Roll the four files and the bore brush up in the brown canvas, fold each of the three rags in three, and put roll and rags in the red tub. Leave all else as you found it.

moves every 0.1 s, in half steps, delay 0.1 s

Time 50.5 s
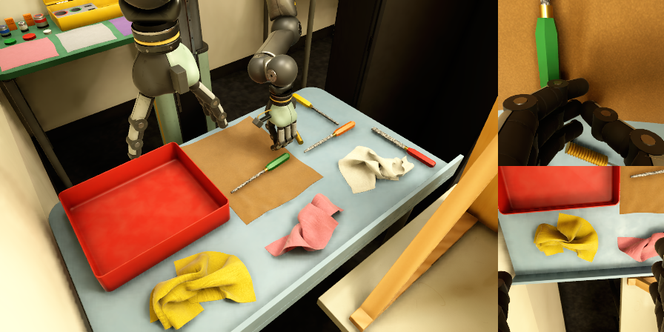C544 R471583362500600500580500560126t500425645i523574647m500574647r477574647e405493390 L519663444500600500440500580000t500508645i523497646m500494647r477496646e530614526

L472506488
L479508491
L484514495
L486516496
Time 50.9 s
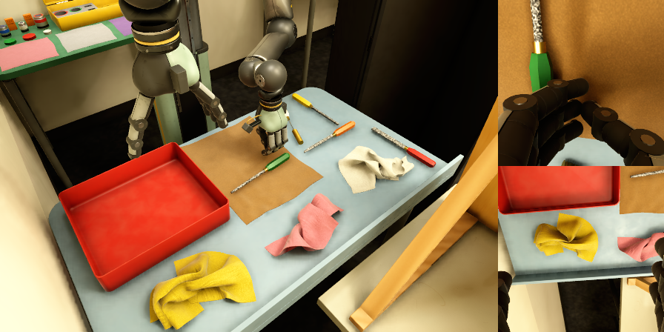C544 R471583362500600500580500560126t500425645i523574647m500574647r477574647e405493390 L513665441500600500440500580000t500508645i523497646m500494647r477496646e526614523

L488516497
L491514496
L494510498
L497508501
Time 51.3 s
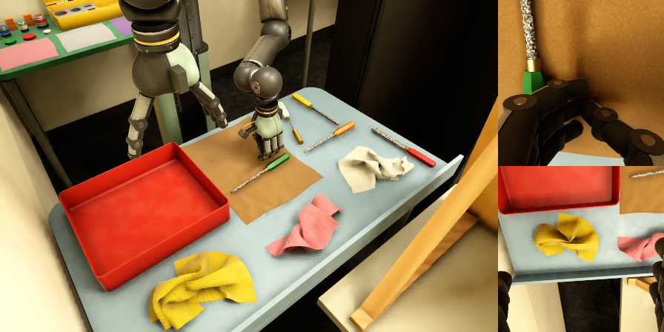C544 R471583362500600500580500560126t500425645i523574647m500574647r477574647e405493390 L510668439500600500440500580000t500508645i523497646m500494647r477496646e521615522

hold
hold
hold
L506480506t500497499i500500501m500503499e523496494
L514462512t500499500i500498501m500501499r500499500e542492494
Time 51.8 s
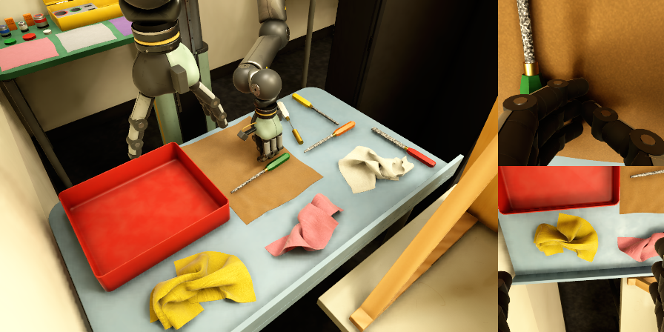C544 R471583362500600500580500560126t500425645i523574647m500574647r477574647e405493390 L510669439500600500440500580000t500508645i523497646m500494647r477496646e520615522

L522454517t500503500i500493501m500496499r500494500
L527456520t500501500i500496500m500499499r500497500
L534470520t500503500i500494500m500496500r500494501
L541484522t500501500i500498500m500499500r500498500
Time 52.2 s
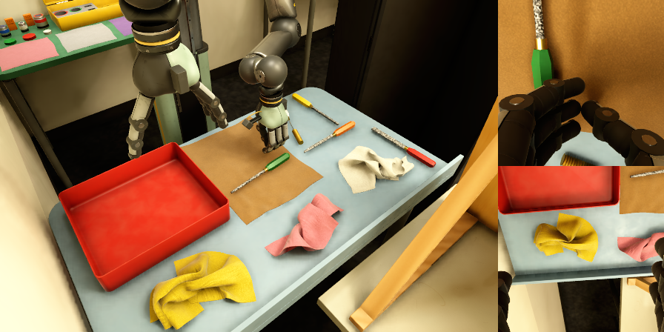C544 R471583362500600500580500560126t500425645i523574647m500574647r477574647e405493390 L514660442500600499440501580000t500510645i523493647m500492647r477493646e530613523

L549492523t500504500i500495500m500496500r500495500
L557494526t500501500i500498500m500499500r500499500
L568494528t500504500i500496500m500496500r500496500
L572496529t500502500i500499500m500499500r500499500e519498522
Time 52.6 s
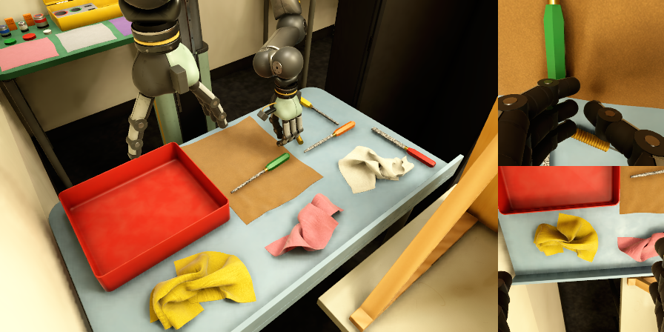C544 R471583362500600500580499560126t500425645i523574647m500574647r477574647e404493390 L523658446500600500440500580005t500512645i523490646m500490647r477490646e534613528

L577496529t500505500i500496500m500495500r500495500
L578496527t500501500i500499500m500499500r500499500
L575496528t500504500i500496500m500496500r500496500
L574498530t500501500i500498500m500499500r500499500
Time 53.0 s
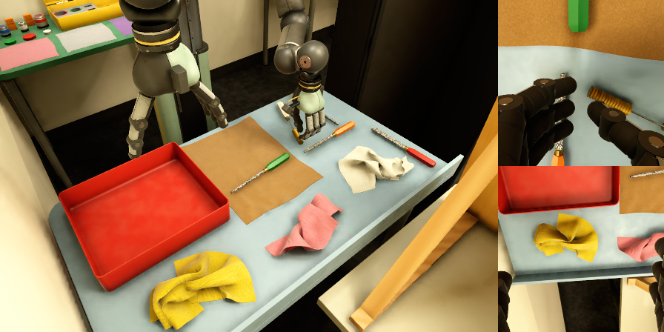C544 R471583362500600500580500560126t500425645i523574647m500574647r477574647e404493390 L541657452500600499440500580012t500516645i523486646m500486647r477486646e538612533

L571498530t500505500i500495500m500495500r500495500
L565498529t500501500i500499500m500499500r500499500
L556498528t500504500i500496500m500496500r500496500
L547498526t500507500i500494500m500494500r500494500
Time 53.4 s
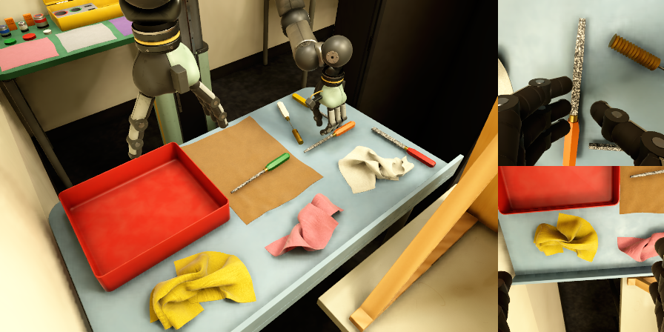C544 R471583362500600500580500560126t500425645i523574647m500574647r477574647e404493390 L557657458500600500440500580018t500518645i523483646m500483647r477483646e538612537

L542504528t500508500i500492500m500492500r500492500
L537512527
L534518525
L533522522
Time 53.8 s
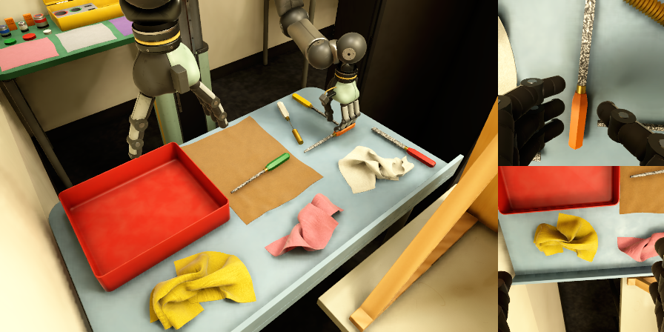C544 R471583362500600500580500560126t500425645i523574647m500574647r477574647e404493390 L567658464500600500440500580031t500525645i523476647m500476647r477476646e537613539

L524520518
L516516513
L507508507
hold
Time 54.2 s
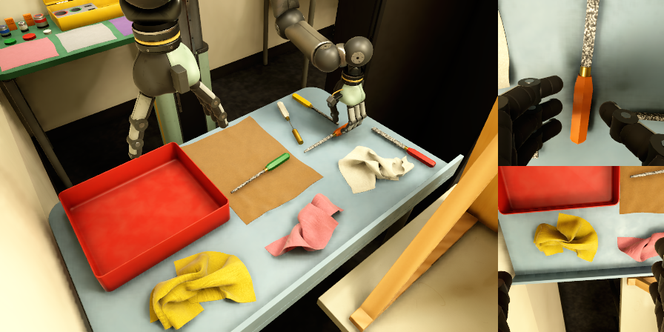C544 R471583362500600500580500560126t500425645i523574647m500574647r477574647e404493390 L572662467500600500440500580034t500526645i523475647m500475647r477475646e533614539

hold
L502506504500502500500
L503514507
L503520507500502500500
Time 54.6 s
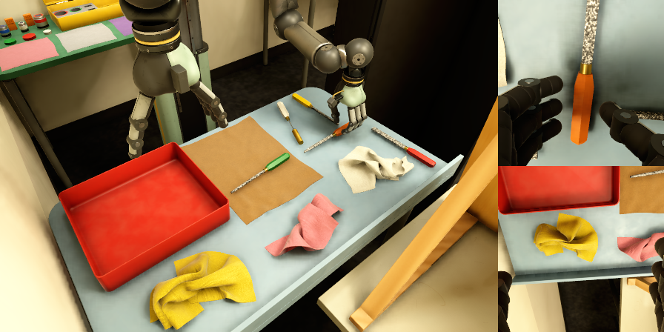C544 R471583362500600500580500560126t500425645i523574647m500574647r477574647e404493390 L573664468500600500440500580034t500526645i523475647m500475647r477475646e533614539

L503522507
L502518504
L499512502
L499508502
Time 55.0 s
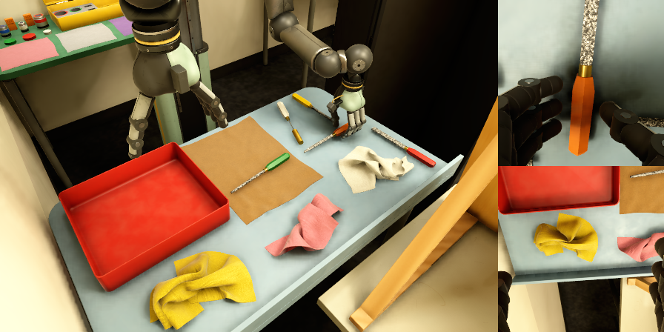C544 R471583362500600500580500560126t500425645i523574647m500574647r477574647e404493390 L573669468500600500441500581034t500526645i523475647m500475647r477475646e529615537

L499508502
hold
L501502503
hold
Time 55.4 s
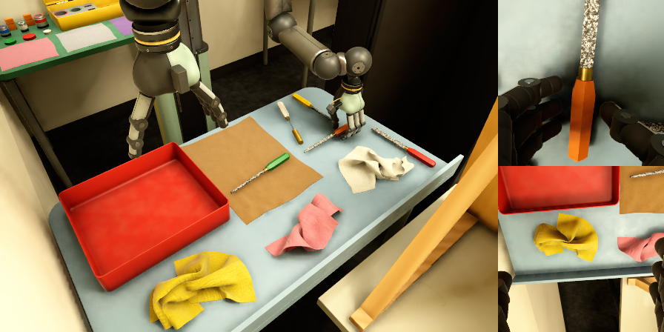C544 R471583362500600500580500560126t500425645i523574647m500574647r477574647e404493390 L573670468500600500441500581034t500526645i523475647m500475647r477475646e527616536

hold
L499500502t500498500i500502500m500502500r500501500
Lt500494500i500505500m500506500r500505500
hold
Lt500494500i500505500m500506500r500505500
Lt500494500i500505500m500506500r500505500
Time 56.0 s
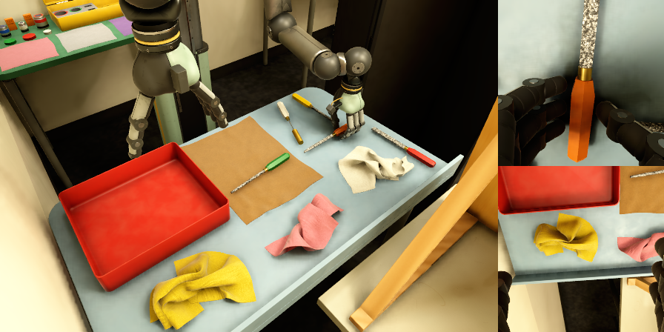C544 R471583362500600500580500560126t500425645i523574647m500574647r477574647e404493390 L573670469500600500441500581025t500522645i523479647m500480647r477479646e527616536

Lt500494500i500505500m500506500r500505500
Lt500499500i500505500m500501500r500505500
Li500505500r500501500
Lt500496499i500501500m500503499
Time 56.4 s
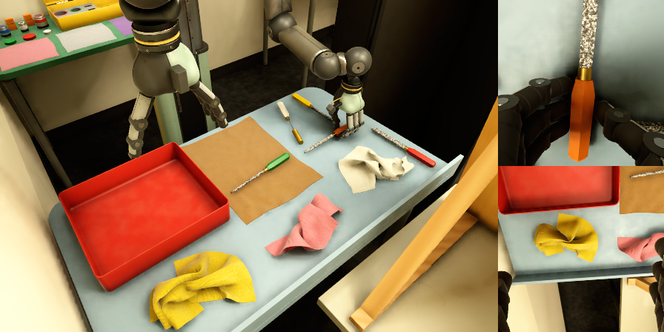C544 R471583362500600500580500560126t500425645i523574647m500574647r477574647e405493390 L573670468500600500441500581020t500520646i523483647m500482647r477483647e527616536

Lt500491497i500502499m500506498r500503499
Lt500487496i500503498m500507498r500505498
Lt500487495i500505498m500507498r500506498
Lm500508498
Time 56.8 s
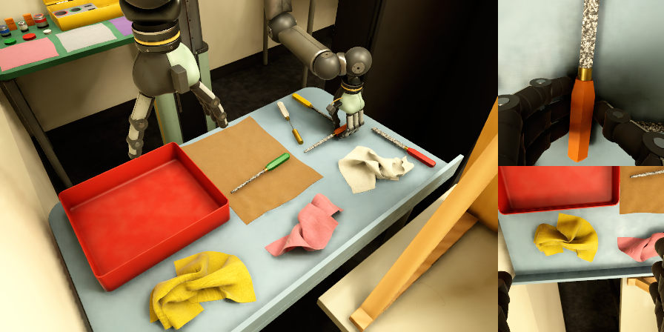C544 R471583362500600500580500560126t500425645i523574647m500574647r477574647e405493390 L573670469500600500441500581018t500519645i523484647m500483647r477483647e527616536

hold
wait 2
L501496503
L501492503
L499486502
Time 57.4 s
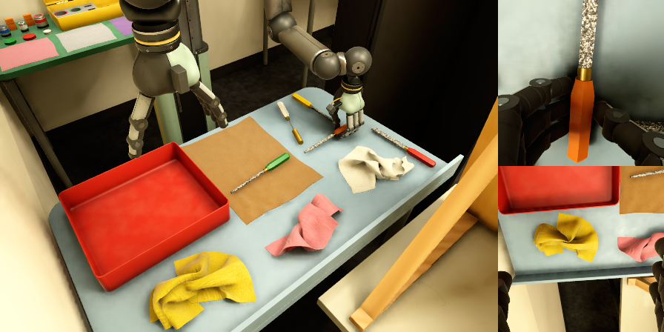C544 R471583362500600500580500560126t500425645i523574647m500574647r477574647e404493390 L573670469500600500441500581018t500519645i523484647m500483647r477483647e527616536

L499480502
L499478502
L501480503
L500484500
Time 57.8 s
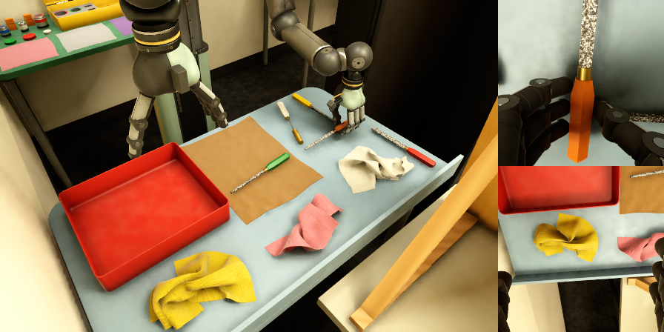C544 R471583362500600500580500560126t500425645i523574647m500574647r477574647e404493390 L573667469500600500441500581018t500519645i523484647m500483647r477483647e530615538

L500488500
hold
hold
hold
L489494498e509496497
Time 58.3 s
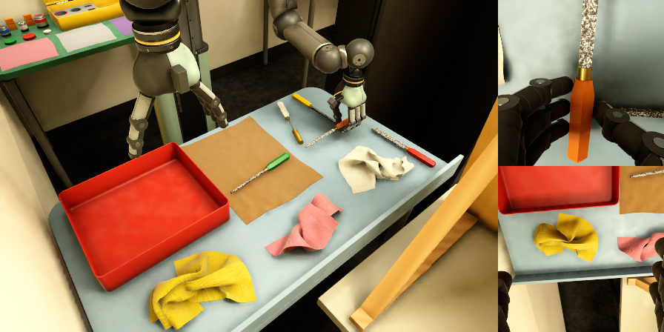C544 R471583362500600500580500560126t500425645i523574647m500574647r477574647e404493390 L573664468500600500441500581018t500519645i523484647m500483647r477483647e532614539

L478490493
L467486485
L456484480
L451486477
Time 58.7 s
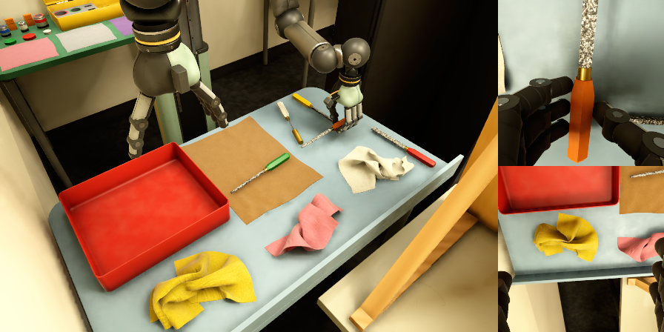C544 R471583362500600500580500560126t500425645i523574647m500574647r477574647e404493390 L569663466500600500441500581018t500519645i523484647m500483647r477483647e534614540

L446488474
L441492473
L438498474
L431500471e499500480
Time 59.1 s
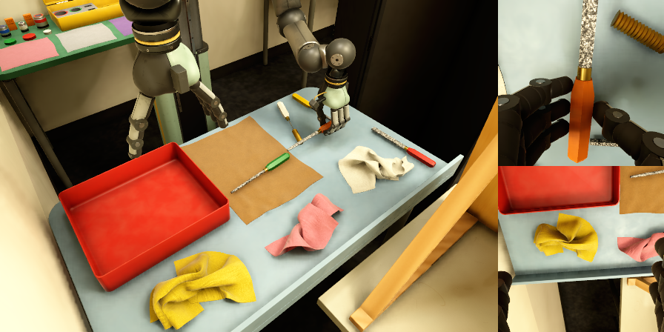C544 R471583362500600500580500560126t500425645i523574647m500574647r477574647e404493390 L557661461500600500441500581018t500519645i523484647m500483647r477483647e535613539

L423500468e498500474
L419500466e493502471
L415502465e486504467
L417502466499498502500e484502466
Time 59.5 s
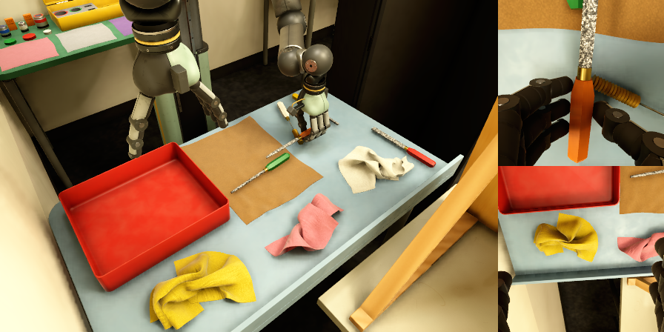C544 R471583362500600500580500560126t500425645i523574647m500574647r477574647e404493390 L541661453500600500441500581018t500519645i523484647m500483647r477483647e535613535

L418502468
L424502469
L434504473
L448504480
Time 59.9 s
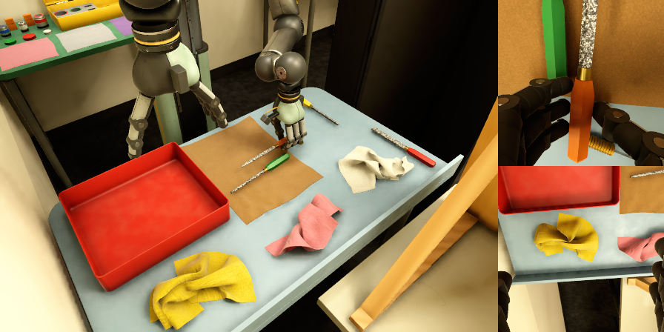C544 R471583362500600500580500560126t500425645i523574647m500574647r477574647e404493390 L524662446500600500440500580018t500519645i523484647m500483647r477483647e531614527

L461504486
L473506490
L479510491
L486514496
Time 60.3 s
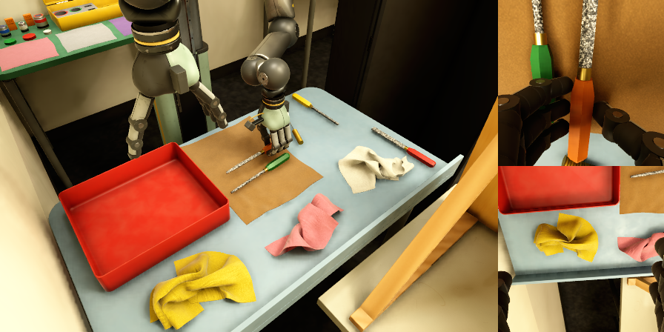C544 R471583362500600500580500560126t500425645i523574647m500574647r477574647e404493390 L514664442500600500440500580018t500519645i523484647m500483647r477483647e527614523

L486516496
L488516497
L489516498
L494512498
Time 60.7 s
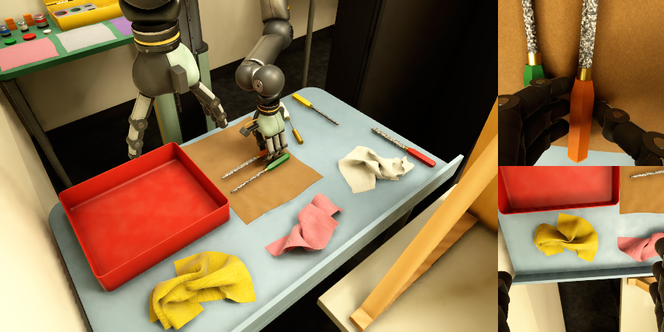C544 R471583362500600500580500560126t500425645i523574647m500574647r477574647e405493390 L511667440499600500440500580018t500519645i523484647m500483647r477483647e522615522

L497506501498498499500
L499502502
L501500503500500500500
hold
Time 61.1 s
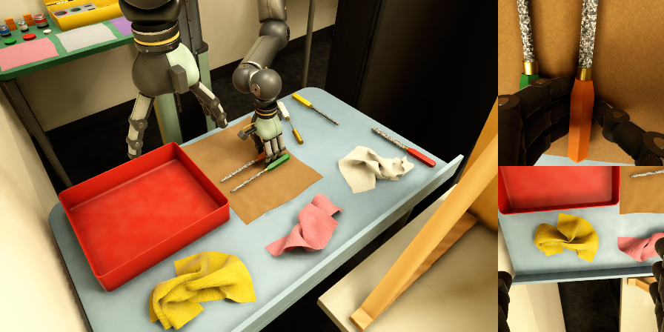C544 R471583362500600500580500560126t500425645i523574647m500574647r477574647e405493390 L510669439500600500440500580018t500519645i523484647m500483647r477483647e520615522

hold
hold
Lt500489497i500506498m500508497r500506498
hold
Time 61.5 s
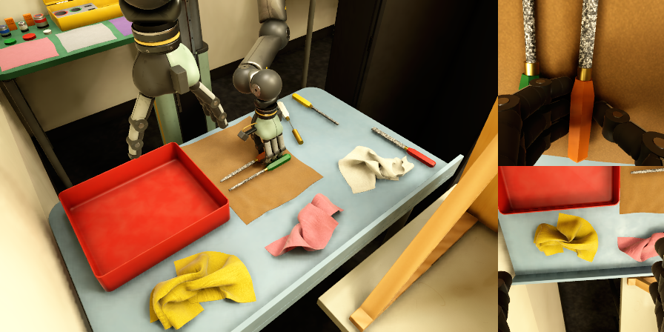C544 R471583362500600500580500560126t500425645i523574647m500574647r477574647e405493390 L510669439500600500440500580018t500519645i523484647m500483647r477483647e520615521

Lt500492498i500505499m500506498r500505499
Lt500497499i500501500m500502500r500501500
Lt500500499i500499500m500499500r500499500
Li500499500m500499500r500499500
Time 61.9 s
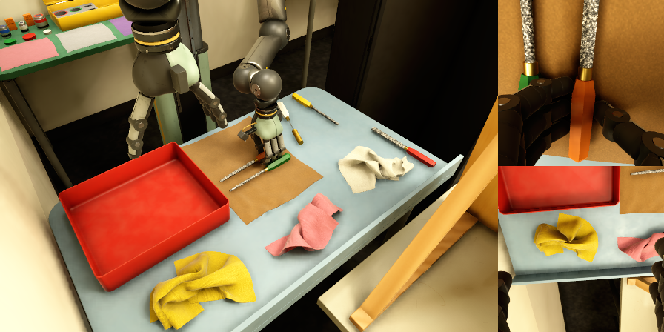C544 R471583362500600500580500560126t500425645i523574647m500574647r477574647e405493390 L510669440500600500440500580019t500520646i523484647m500483647r477483647e520615522

Lt500500499i500499500m500499500r500499500
Lt500501500i500498500m500499500r500499500
Lt500503500i500497500m500496500r500496500
Li500496500
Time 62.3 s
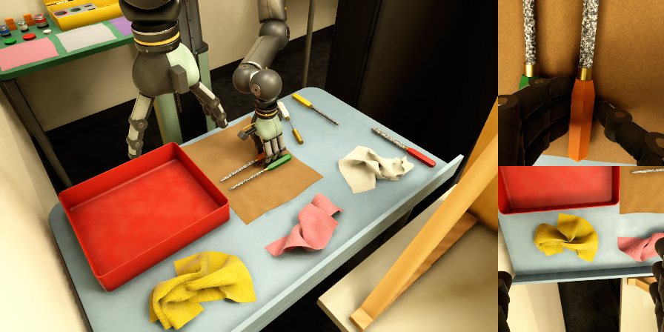C544 R471583362500600500580500560126t500425645i523574647m500574647r477574647e405493390 L510669439500600500440500580022t500521645i523482647m500482647r477482647e520615522

Lr500498500
hold
hold
hold
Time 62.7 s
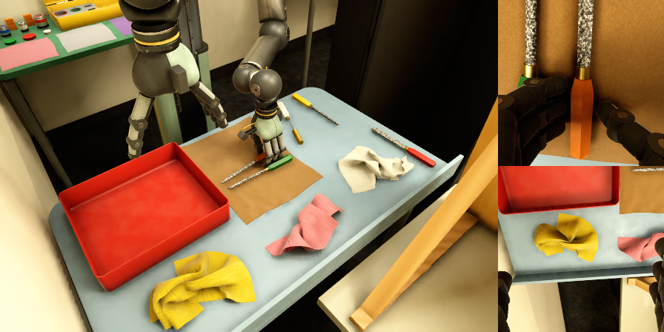C544 R471583362500600500580500560126t500425645i523574647m500574647r477574647e405493390 L510669439500600500440500580027t500523645i523479647m500478647r477479647e520615521

L501490503
L501478503
L502466501
L501462503
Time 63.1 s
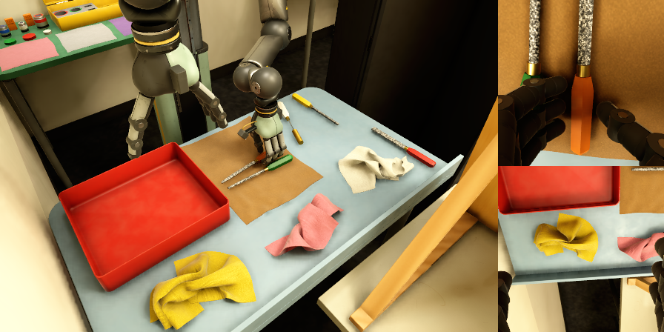C544 R471583362500600500580500560126t500425645i523574647m500574647r477574647e405493390 L510667439500600500440500580028t500524645i523478647m500478647r477479647e522615521

L501464503
L502470504m500500499
L503480507500502500500e520494492
L503488509500504500500r500499500
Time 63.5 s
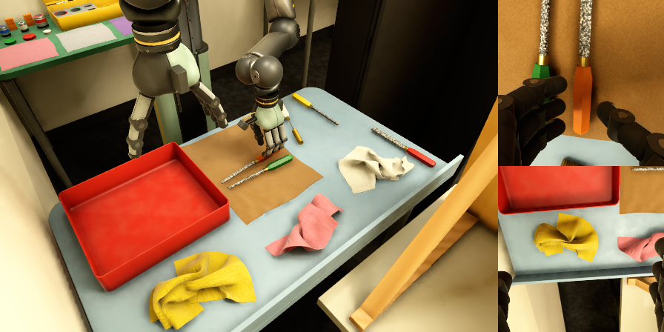C544 R471583362500600500580500560126t500425645i523574647m500574647r477574647e405493390 L511660440500600500440500580028t500524645i523478647m500478647r477479647e528613520

L509492516500508500500
L512494522500512500500
L515494529500516500500
L517494533500518500500t500501500i500499500m500499500
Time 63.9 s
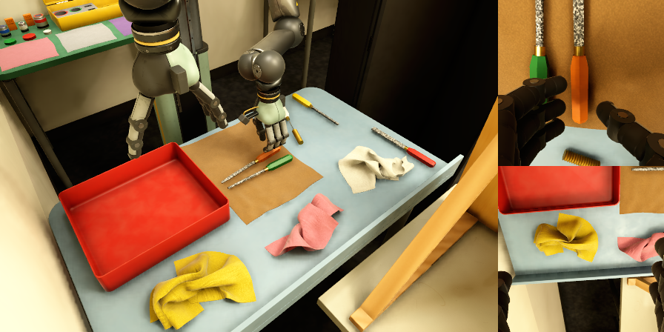C544 R471583362500600500580499560126t500425645i523574647m500574647r477574647e404493390 L512658442500600500445500583028t500524645i523478647m500478647r477478647e532613522

L519494537500522500500
L522496543500524500500
L525496545500526500500
L526496548500530500500i500499500r500499500
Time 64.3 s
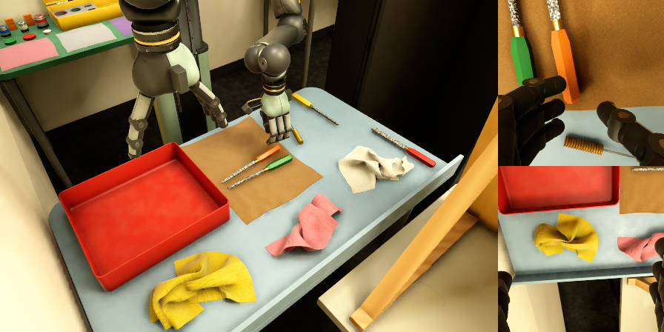C544 R471583362500600500580499560126t500425645i523574647m500574647r477574647e404493390 L516657450500600500458500591029t500524645i523478647m500477647r477478647e535613530

L526496551500532500500
L528496555501532498500e515494550
L530496556501534498500e515492550
L530496556500534500500t500501500m500499500e508494553
